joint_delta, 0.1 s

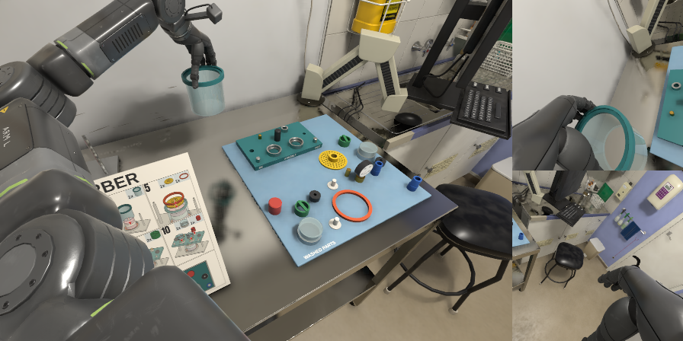R joints 121 66 -59 95 90 -115 29, 360 -384 485, 0 0 -100, 100 0 0, 96, tips 15 -12 123, 21 106 124, 4 106 125, -13 107 122, -28 104 102. L joints 108 82 -89 81 73 -75 27, 461 605 259, 1 -1 -100, -89 -46 0, 96, tips 15 17 120, 21 -109 122, 4 -109 124, -13 -105 122, -28 -103 103. Torso joints 379. Base. Head 41 45. Camera 53 56 552, 53 46 -71, 66 -75 0

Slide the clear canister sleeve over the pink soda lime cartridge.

R495497496492495506493500t500500500 L498490498491499501501500t497489502i499513504m500510501r502505501l500500500 B451506537
